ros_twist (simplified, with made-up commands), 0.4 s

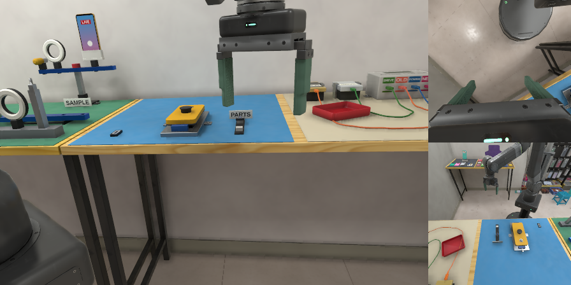R 390 -305 1006, 0 0 -100, 0 100 0, 110. Camera 23 -518 1100, 72 61 -35, 63 -78 -6

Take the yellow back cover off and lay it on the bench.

twist: {linear: {x: 0.004, y: 0.010, z: -0.001}, angular: {x: 0.01, y: 0.02, z: -0.07}}
gripper: {position: 0.110}
